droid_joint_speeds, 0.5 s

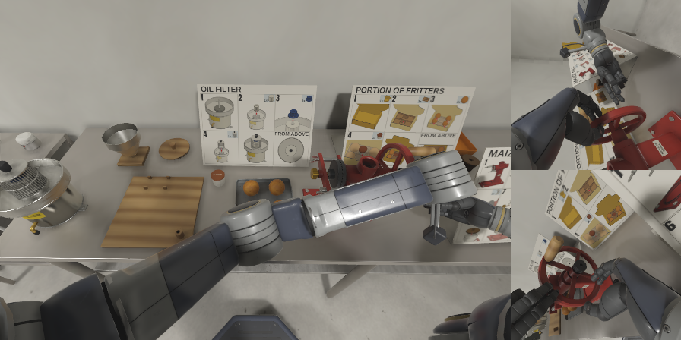R joints 89 51 -61 56 110 -90 21, 428 -447 981, 14 99 -8, 84 -16 -52, 42, tips 15 18 124, 24 75 125, 6 76 125, -10 40 66, -21 39 59. L joints -50 70 -41 46 11 -59 -22, 440 -394 1057, 68 -1 -73, 1 100 -1, 17, tips 13 -30 124, 22 -62 125, 5 -62 125, -10 -43 56, -22 -42 51. Torso joints 620. Base. Head 0 50. Camera 110 -4 1477, 64 0 -77, 0 -100 0

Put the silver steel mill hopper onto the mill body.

[0.04, -0.01, 0.00, 0.03, -0.01, -0.02, 0.00, 0.56, 0.000, 0.000, 0.000, 0.000, 0.000, 0.000, 0.000, 0.000, 0.000, 0.000, 0.000, 0.000, 0.000, 0.000, 0.000, 0.00, 0.00, 0.00, 0.00, 0.00, 0.00, 0.00, 0.61, 0.002, 0.019, 0.000, 0.002, -0.021, 0.000, 0.002, -0.021, 0.000, 0.000, 0.004, 0.013, 0.000, 0.003, 0.009, 0.000, 0.000, 0.000, 0.000, 0.00, 0.00]
